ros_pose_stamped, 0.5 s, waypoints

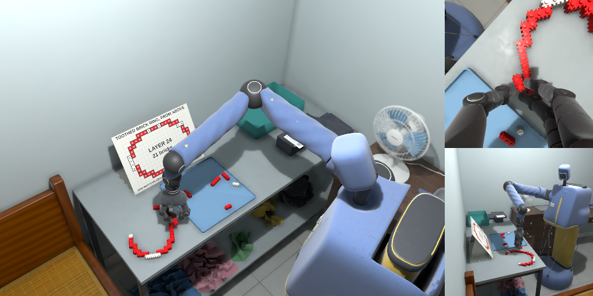R 726 131 834, -2 1 -100, 86 51 -1, 8, tips 0 -16 177, 15 19 179, -15 9 177. Base. Camera -61 921 2320, 41 -59 -69, -80 -60 3
pose: {position: {x: 0.7258, y: 0.1313, z: 0.8343}, orientation: {x: -0.494, y: -0.869, z: 0.002, w: 0.010}}
gripper: {position: 0.0075}
thumb: {thumb_x: 0.0000, thumb_y: -0.0161, thumb_z: 0.1770}
index: {index_x: 0.0152, index_y: 0.0185, index_z: 0.1788}
middle: {middle_x: -0.0152, middle_y: 0.0093, middle_z: 0.1775}
base: {forward: 0.0000, left: 0.0000, turn_left: 0.000}

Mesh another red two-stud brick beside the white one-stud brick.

pose: {position: {x: 0.8223, y: 0.2373, z: 0.8334}, orientation: {x: -0.538, y: -0.843, z: -0.008, w: 0.009}}
gripper: {position: 0.0000}
thumb: {thumb_x: 0.0000, thumb_y: -0.0129, thumb_z: 0.1761}
index: {index_x: 0.0152, index_y: 0.0143, index_z: 0.1776}
middle: {middle_x: -0.0152, middle_y: 0.0090, middle_z: 0.1773}
